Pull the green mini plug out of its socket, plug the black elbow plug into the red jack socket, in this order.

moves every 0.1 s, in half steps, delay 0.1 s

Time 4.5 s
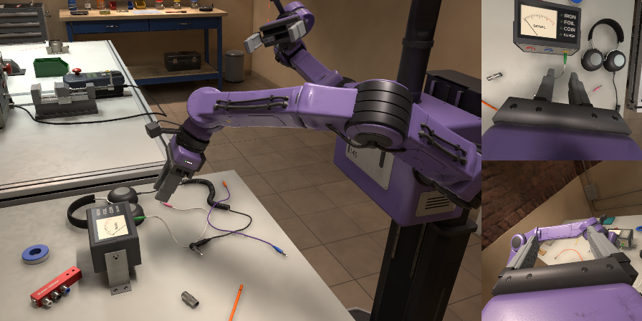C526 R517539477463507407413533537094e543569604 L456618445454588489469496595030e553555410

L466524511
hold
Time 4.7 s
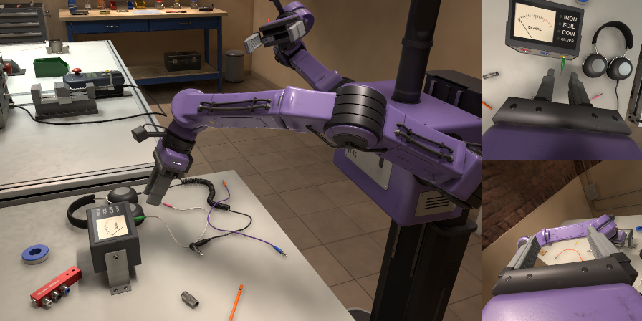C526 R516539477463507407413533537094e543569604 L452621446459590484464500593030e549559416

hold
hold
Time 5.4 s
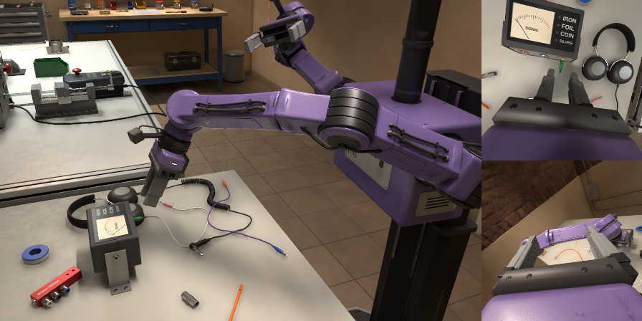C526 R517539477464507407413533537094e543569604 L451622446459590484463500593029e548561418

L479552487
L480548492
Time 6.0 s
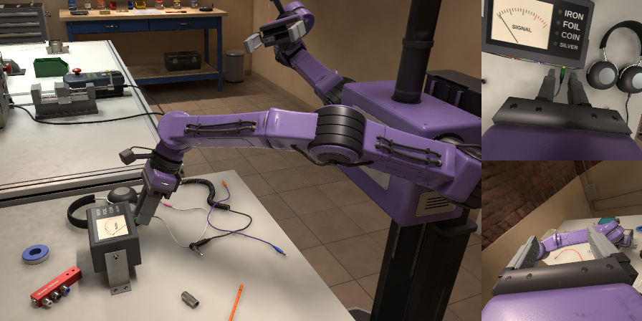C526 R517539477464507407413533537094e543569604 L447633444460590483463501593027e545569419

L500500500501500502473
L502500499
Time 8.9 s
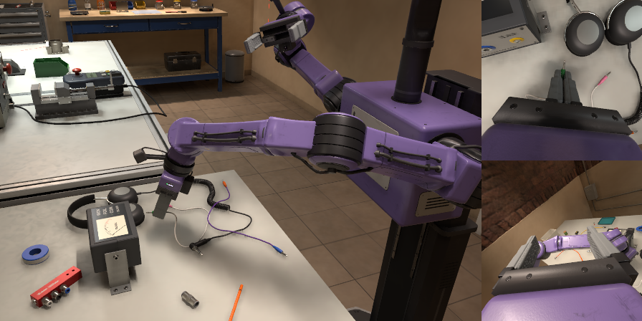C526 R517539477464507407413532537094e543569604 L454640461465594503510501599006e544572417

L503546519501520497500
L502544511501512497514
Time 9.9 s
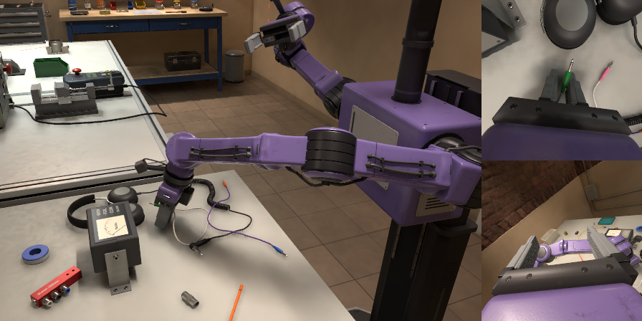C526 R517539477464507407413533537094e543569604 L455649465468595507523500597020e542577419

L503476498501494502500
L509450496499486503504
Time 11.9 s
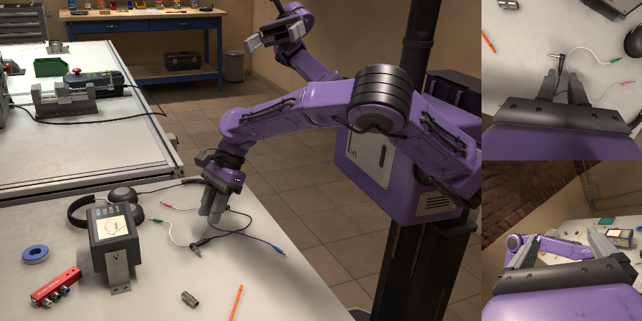C526 R517539477464507407413533537094e543569604 L485634448469592476438500579027e558548409

hold
hold
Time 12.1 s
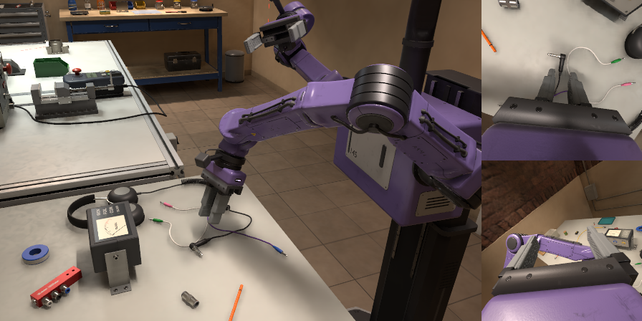C526 R517539477464507407413532537094e543569604 L485634448469592475438500579027e558548409

L491522494
L485544488502500499497
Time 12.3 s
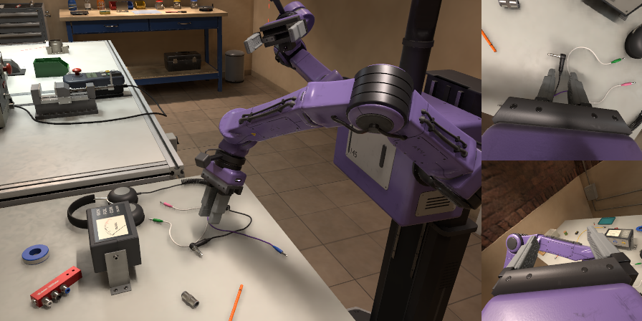C526 R517539477464507407413533537094e543569604 L485635448469592475438500579027e558549409

L482558483
L482558483
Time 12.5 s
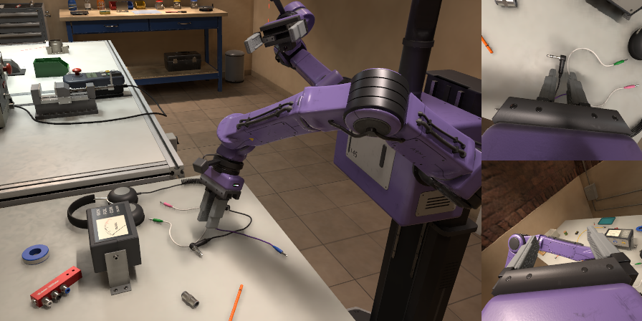C526 R517539477464507407413532537094e543569604 L483639447470592476438500579024e555551409

L483552485
L485544488
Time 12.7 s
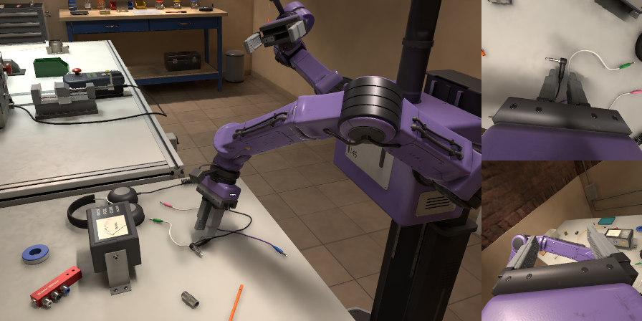C526 R517539477464507407413533537094e543569604 L482644445470592476438500579024e554554409

L491530494
hold
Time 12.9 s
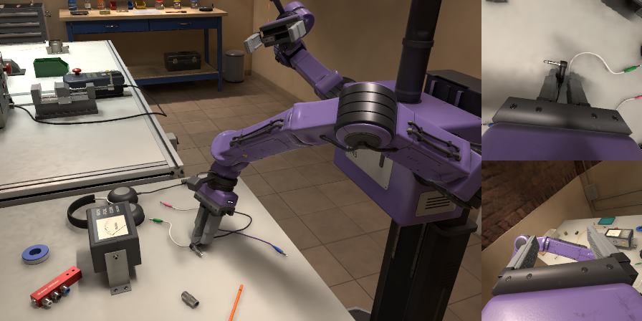C526 R517539477464507407413533537094e543569604 L481647445470592476438500579024e553556409

hold
L500500500500498500476
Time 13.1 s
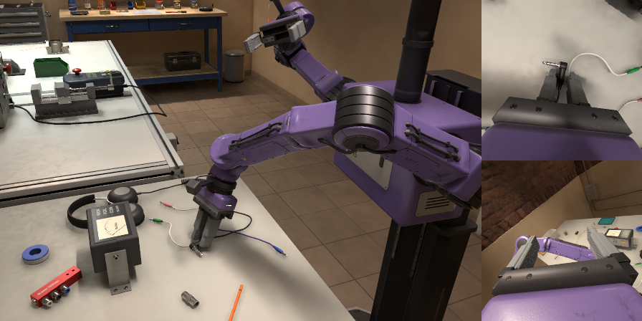C526 R517539477464507407413533537094e543569604 L481648444470592476438500579024e552556409

hold
hold
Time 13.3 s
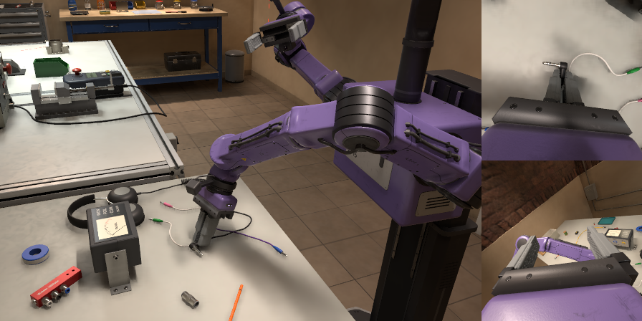C526 R517539477464507407413532537094e543569604 L481648445470592476438500578010e552556409

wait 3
L502496499
L502476499
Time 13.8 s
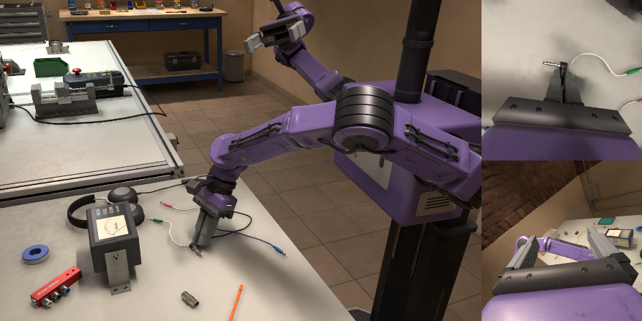C526 R517539477464507407413533537094e543569604 L481648445470592476437500578010e552556409

L500452500
L499438498
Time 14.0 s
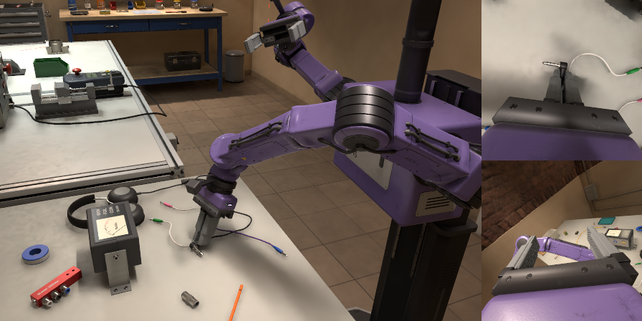C526 R517539477464507407413533537094e543569604 L481646444470592476437500578010e553555409

L500438500e520470501
L500458500
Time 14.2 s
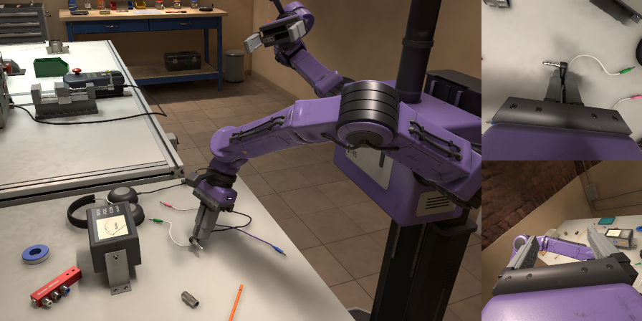C526 R517539477464507407413533537094e543569604 L481641444470592476438500578010e555553408

L500478500
hold
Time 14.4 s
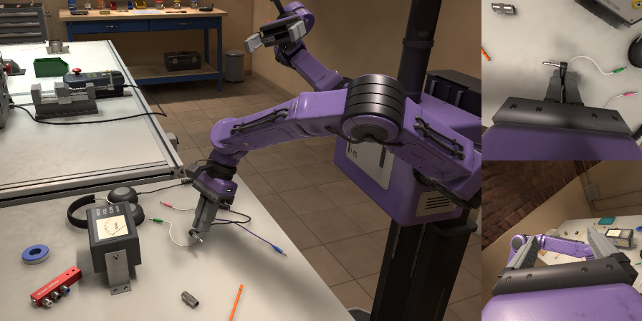C526 R517539477464507407413532537094e543569604 L481637444470592476438500578010e556551409

L500498500
hold
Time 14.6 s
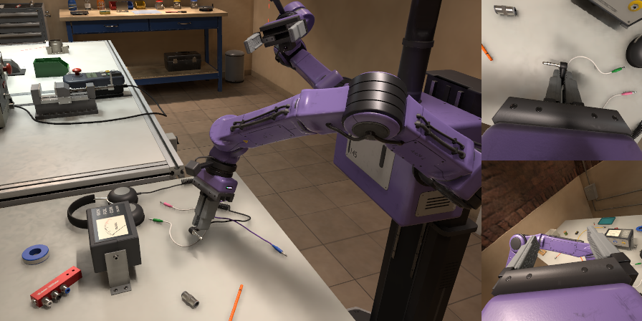C526 R517539477464507407413533537094e543569604 L481637444470592476437500578010e556551409

hold
hold
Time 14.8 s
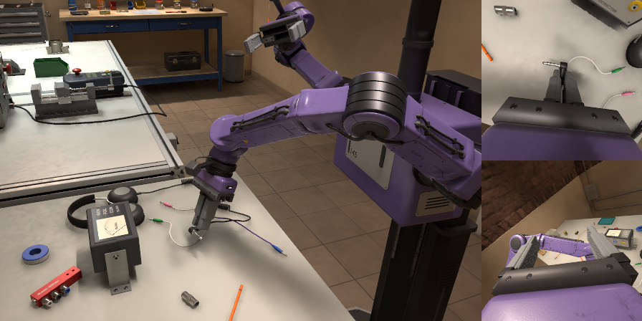C526 R517539477464507407413533537094e543569604 L481637444470592476437500578010e556551409

hold
hold
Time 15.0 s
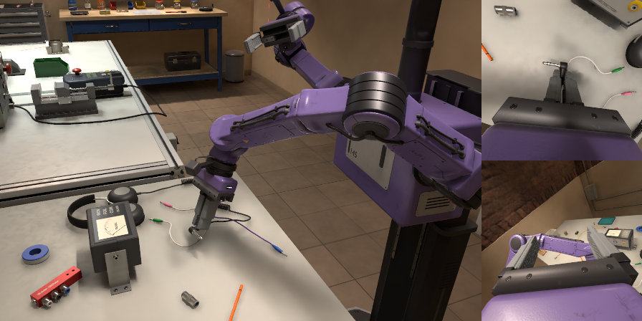C526 R517539477464507407413533537094e543569604 L481637444470592476437500578010e556551409

hold
hold
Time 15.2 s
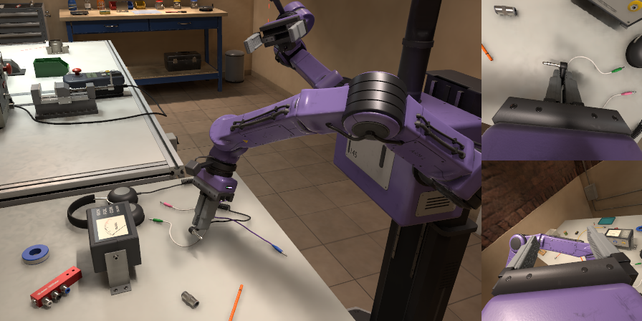C526 R517539477464507407413533537094e543569604 L481637444470592476437500578010e556551409

hold
hold
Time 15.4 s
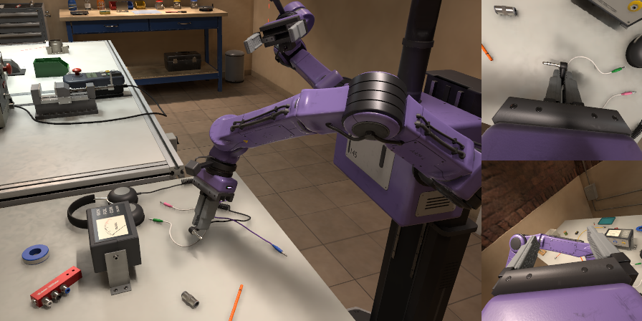C526 R517539477464507407413533537094e543569604 L481637444470592476438500578010e556551409

hold
hold
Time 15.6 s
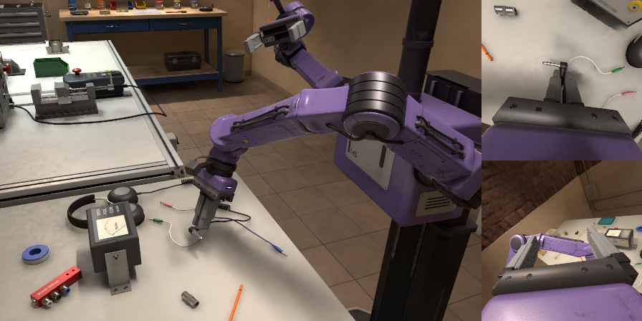C526 R517539477464507407413533537094e543569604 L481637444470592476438500578010e556551409

hold
hold
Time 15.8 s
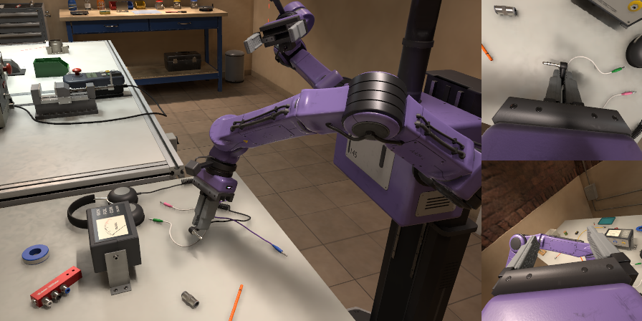C526 R517539477464507407413533537094e543569604 L481637444470592476438500578010e556551409

hold
hold
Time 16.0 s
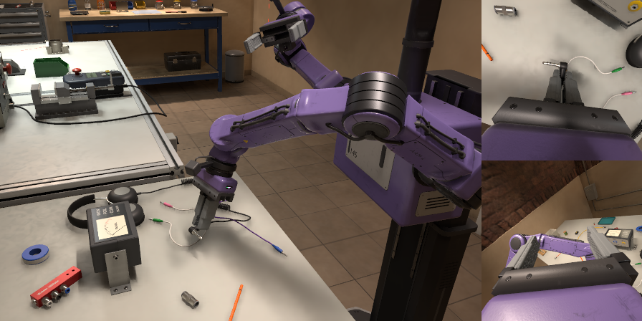C526 R517539477464507407413533537094e543569604 L481637444470592476438500578010e556551409

hold
L496498493498514501500
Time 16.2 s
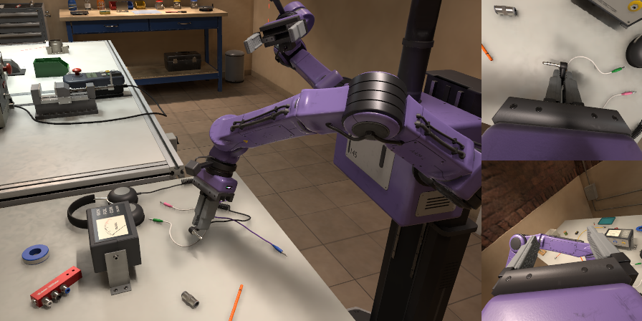C526 R517539477464507407413533537094e543569604 L481637444470592476437500578010e556551409

L489496488499530503500
L485496481499542503500
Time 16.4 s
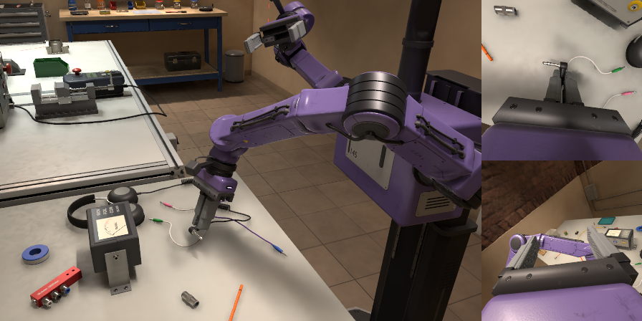C526 R517539477464507407413533537094e543569604 L480637444469592476440500580010e556551407

L486494478502546503500
L486496478501546502500
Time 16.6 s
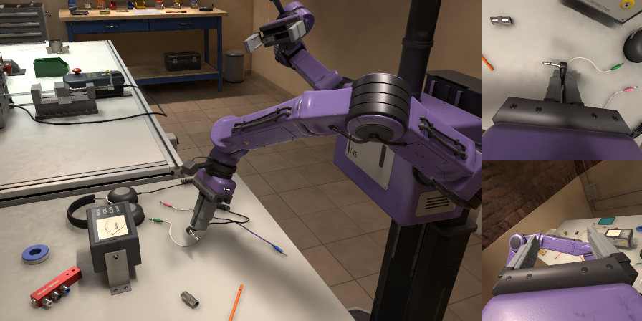C526 R517539477464507407413533537094e543569604 L479636443465592481451500587010e558551403

L486494478501546502500
L485494481499546503500
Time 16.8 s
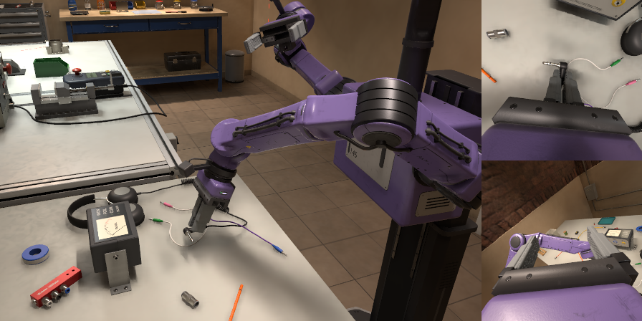C526 R517539476464507407413532537094e543569604 L478636441463592486463499593010e559552399

L485494481501546504500
L485494481502546503500
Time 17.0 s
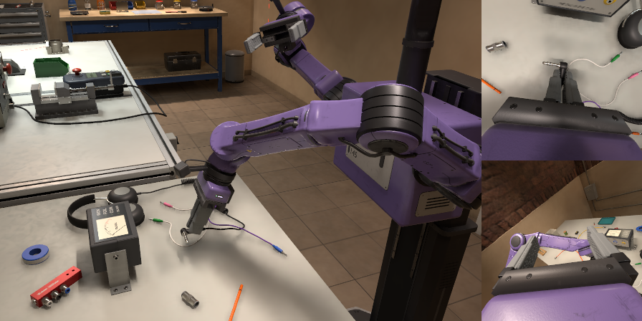C526 R517539477464507407413533537094e543569604 L476635439460591491476499597010e560553396

L487494480502546503500
L487494480501548502500
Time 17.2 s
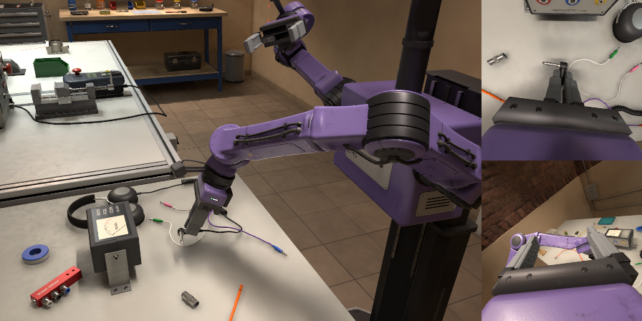C526 R517539477464507407413533537094e543569604 L475635437459591497489498599010e561555392

L487494480499548503500
L488494479499546503500
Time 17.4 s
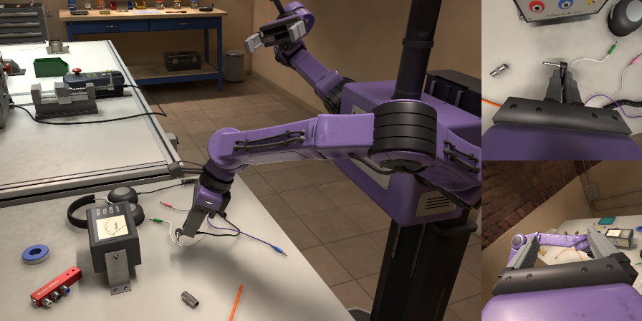C526 R517539477464507407413533537094e543569604 L474634436458591503503498600010e562557388

L488496479502546503500
L488494479502546503500
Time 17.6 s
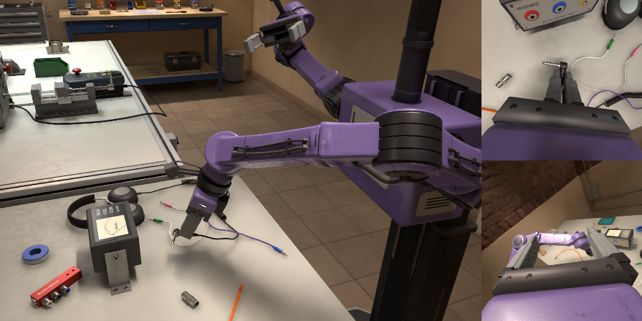C526 R517539477464507407413533537094e543569604 L473634434458590508516499599010e563559385

L488496479501548502500
L487494480501548502500
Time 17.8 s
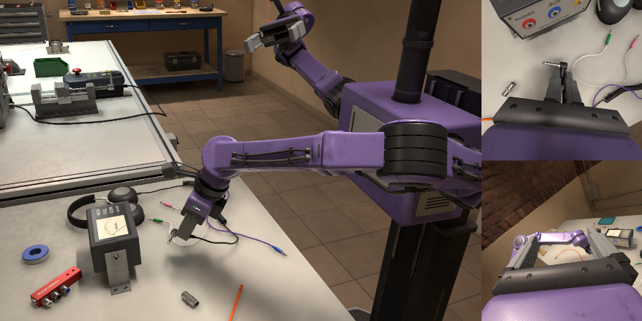C526 R517539477464507407413533537094e543569604 L472634432459590514529498596010e564562382

L489496481501548502500
L489494481502546503500
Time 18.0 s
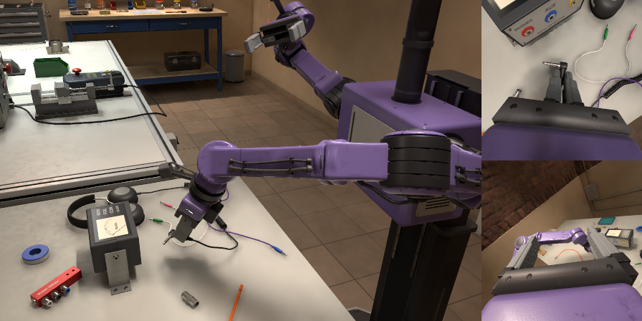C526 R517539477464507407413533537094e543569604 L471633431461590520542498591010e564565380

L491494479501546504500
L491494479501546504500
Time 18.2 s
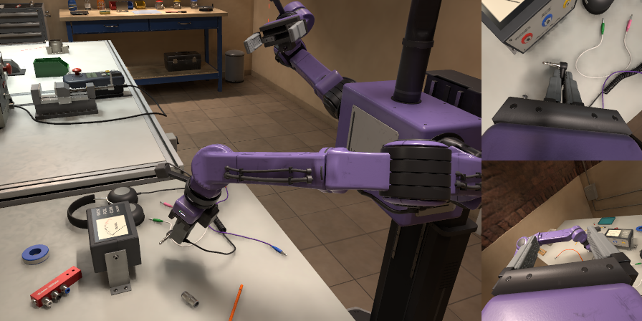C526 R517539477464507407413533537094e543569604 L470633429464590526554498584010e564567379

L491494479499548503500
L489494481501548502500
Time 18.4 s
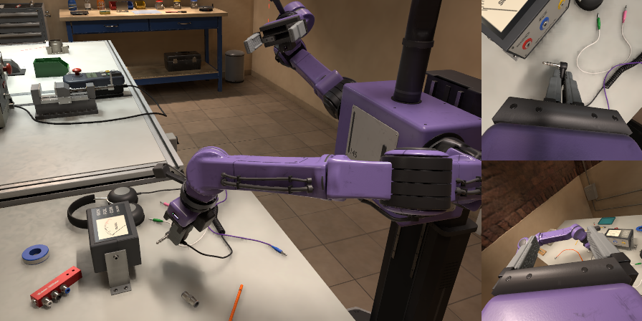C526 R517539477464507407413532537094e543569604 L470632427466589530565499576010e564570378

L489496481501548502500
L488496479502548503500
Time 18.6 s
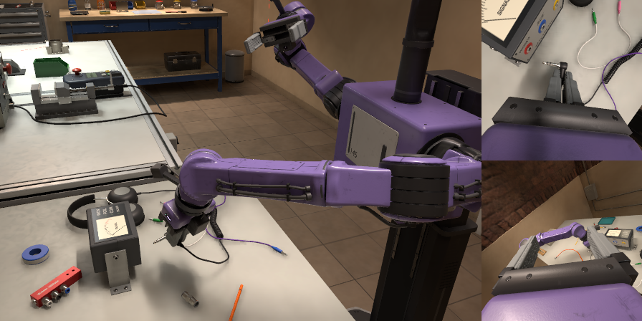C526 R517539477464507407413532537094e543569604 L469632426470589535575499566010e563572378

L487496480501546504500
L481496482499542503500
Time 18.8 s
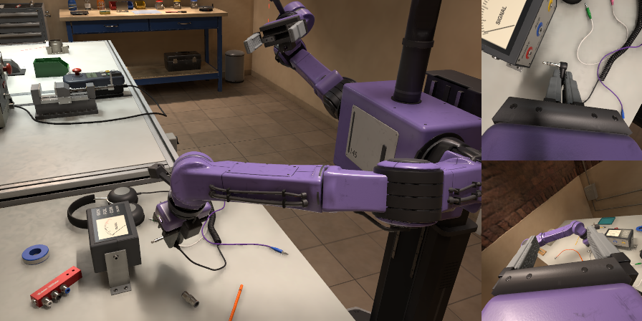C526 R517539477464507407413533537094e543569604 L468632424475589539583499556010e561574379

L477498484499538503500
L482500491498526501500
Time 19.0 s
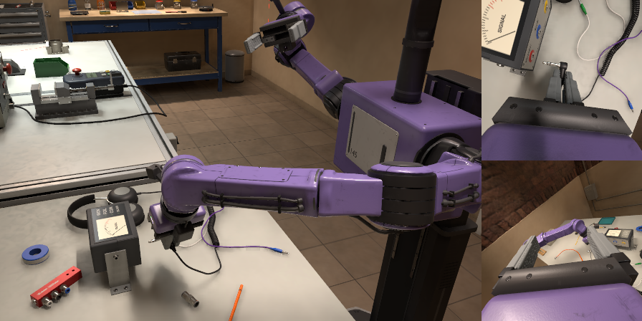C526 R517539476464507407413532537094e543569604 L466631422479588542589500545010e559575382

L489500495
hold
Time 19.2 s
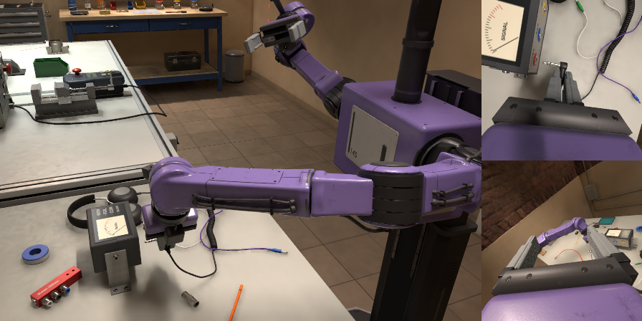C526 R517539477464507407413533537094e543569604 L465631422482588543592500538010e557576384

hold
hold
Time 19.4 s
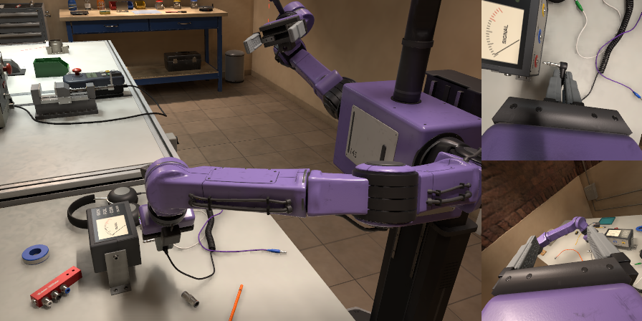C526 R517539477464507407413533537094e543569604 L464631421482588543593500537010e557576384

hold
hold
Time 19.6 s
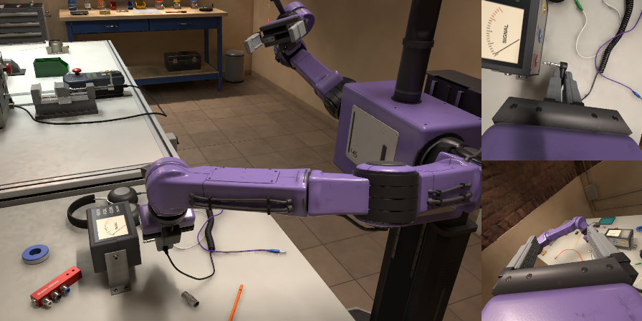C526 R517539477464507407413532537094e543569604 L464631421482589543593501537010e557576384

hold
hold
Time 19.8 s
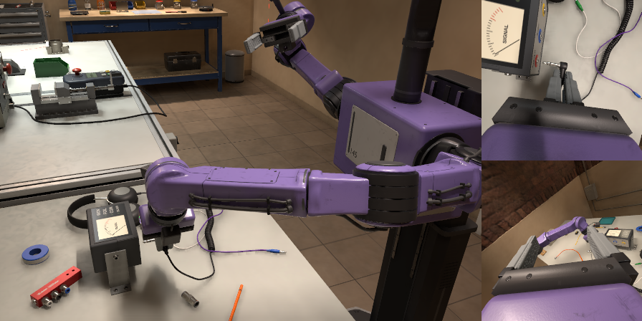C526 R517539477464507407413533537094e543569604 L464631421482589543593501537010e557576384

hold
L497500499501500502500
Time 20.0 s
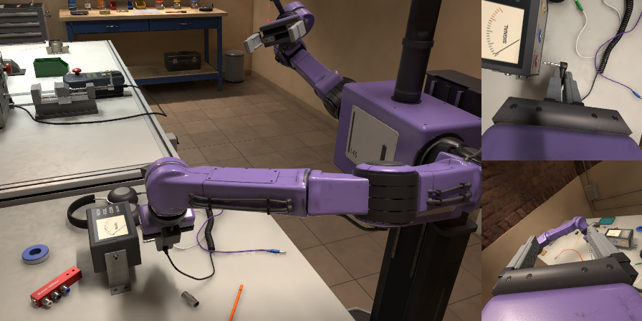C526 R517539477464507407413533537094e543569604 L464631421482589543593501537010e557576384

L492500498
L488500496499500503500
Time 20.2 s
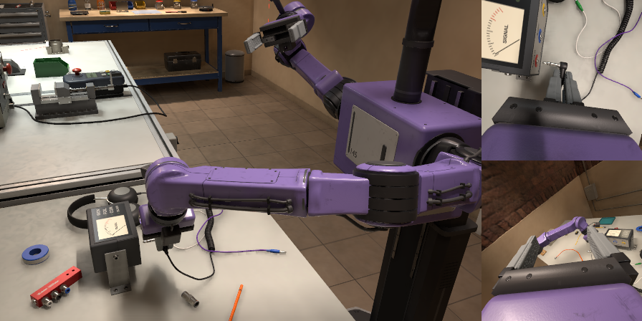C526 R517539477464507407413533537094e543569604 L464631421482588543593501537010e557577384

L487500494498500504500
L487500494
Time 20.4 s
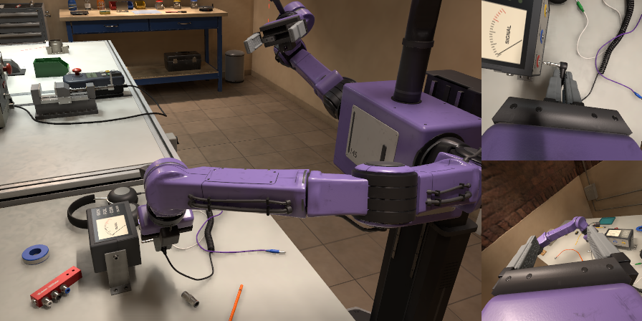C526 R517539477464507407413533537094e543569604 L463631421481588543593501537010e556577385

L487500494
L485500496
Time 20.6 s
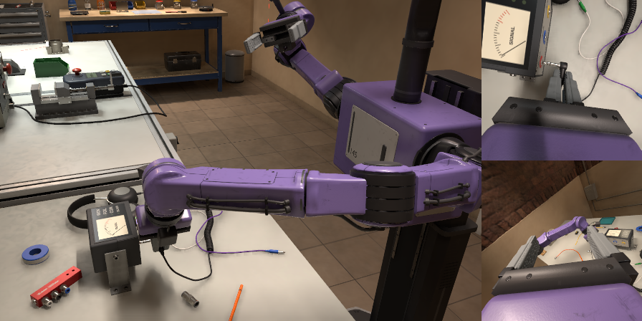C526 R517539477464507407413533537094e543569604 L462631420480588543593503537010e555577385

L484500494
L484498494
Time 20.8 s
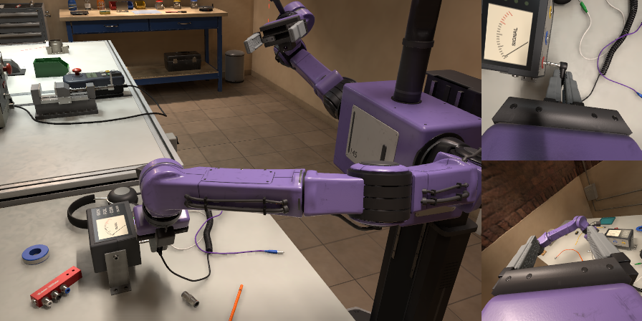C526 R517539477464507407413533537094e543569604 L461631420481588543593503537010e554578387

L487500494
L486500493501498502500
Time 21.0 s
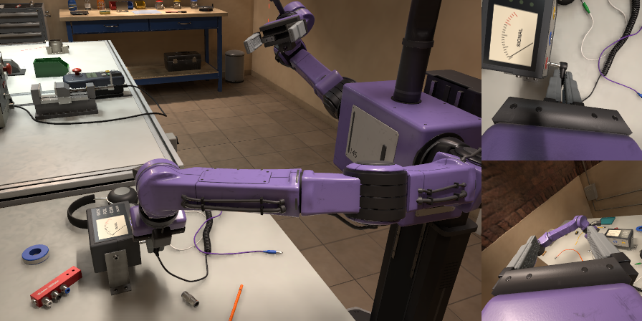C526 R517539477464507407413532537094e543569604 L460631420481588543593502537010e553578388

L484500494
L486500493
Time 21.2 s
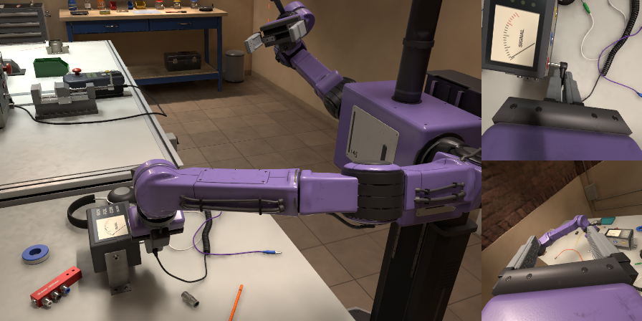C526 R517539477464507407413532537094e543569604 L459631419481588543593502537010e553579389

hold
hold
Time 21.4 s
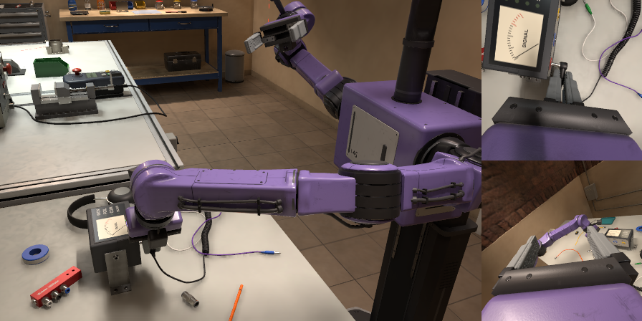C526 R517539477464507407413532537094e543569604 L458631419481588543593502537010e552579389

hold
hold
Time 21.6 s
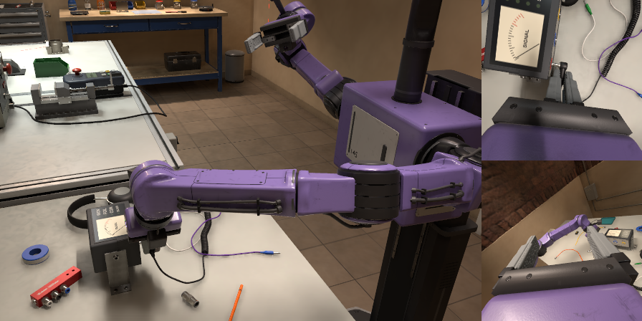C526 R517539477464507407413532537094e543569604 L458631419481588543593502537010e552579389

hold
L499500498498498501510
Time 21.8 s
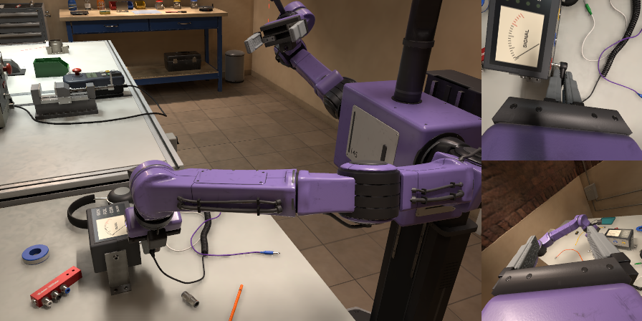C526 R517539477464507407413532537094e543569604 L458631419481588543593502537010e552579389

L502500499498498501508
L500500500
